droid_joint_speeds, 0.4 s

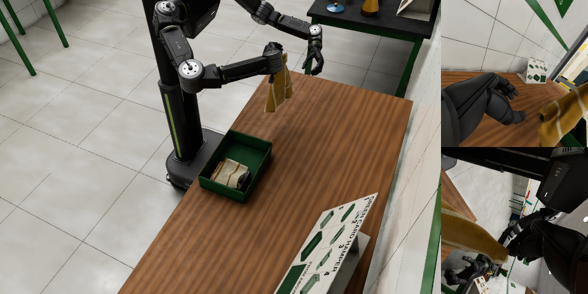R joints 68 45 -71 91 140 -71 -150, 491 -55 1197, 30 83 -47, -94 34 0, 0, tips 10 38 105, 18 43 106, 2 39 106, -11 38 102, -23 39 92. L joints 33 25 -27 64 104 -59 -6, 578 101 1045, -29 -87 -41, -95 32 -1, 34, tips 12 -16 105, 18 -63 106, 3 -62 106, -11 -63 102, -23 -65 91. Torso joints 903. Base. Camera 919 -1244 2075, -35 56 -75, 88 47 -7

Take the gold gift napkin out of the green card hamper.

[0.00, 0.00, 0.00, 0.00, 0.00, 0.00, 0.00, 1.00, 0.000, -0.004, 0.001, 0.001, 0.002, 0.000, 0.000, 0.002, 0.003, 0.000, 0.000, 0.000, 0.000, 0.000, 0.000, 0.02, -0.10, 0.01, -0.07, 0.04, -0.02, 0.00, 0.58, 0.000, 0.000, 0.000, 0.000, 0.000, 0.000, 0.000, 0.000, 0.000, 0.000, 0.000, 0.000, 0.000, 0.000, 0.000, 0.000, 0.000, 0.000, 0.000]
